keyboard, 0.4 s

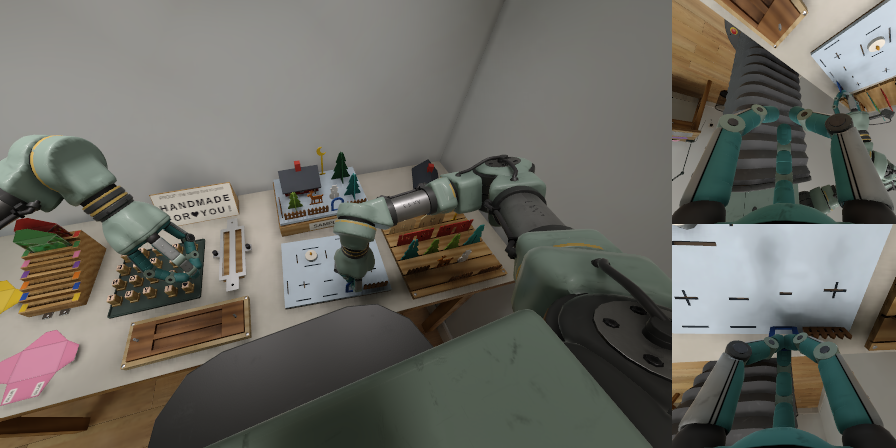R 46 614 288, 3 100 -3, 95 -4 -31, 0, tips 0 -6 145, 5 3 146, -9 5 146. L -276 427 220, 49 83 -28, 12 25 96, 14, tips 0 15 147, 13 -7 146, -13 -7 147. Base. Head -20 52. Camera 671, 0 79 61, 100 0 0

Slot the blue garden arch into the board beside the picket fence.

R> d1 f1 s1 z19 thumb 0 -4 3 index 4 3 5 middle -4 3 5
